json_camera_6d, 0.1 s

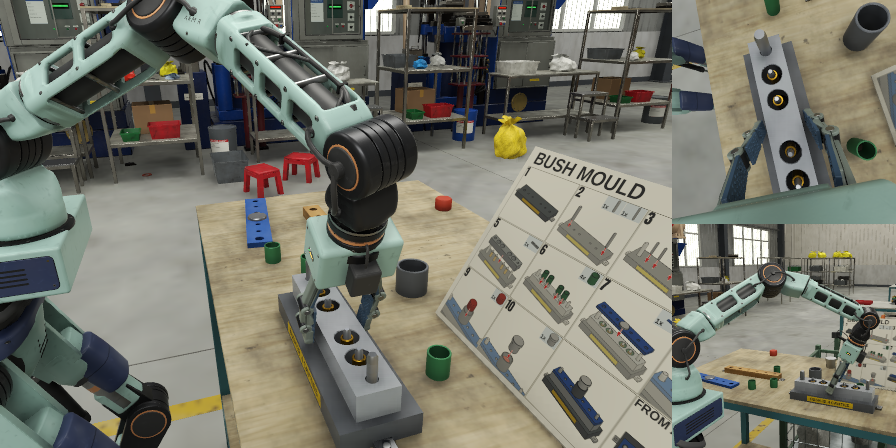R 1 133 643, -11 70 71, 95 -14 29, 68. Base. Camera 431, -1 -93 -38
{"arm": {"position": [0.001, 0.133, 0.643], "rotation": [-0.302, -0.701, 0.646, 0.947, -0.143, 0.288], "gripper": 0.068}, "base": [0.000, 0.000, 0.000]}

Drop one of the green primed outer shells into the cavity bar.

{"arm": {"position": [0.001, 0.124, 0.640], "rotation": [-0.302, -0.700, 0.647, 0.947, -0.143, 0.288], "gripper": 0.068}, "base": [0.000, 0.000, 0.000]}
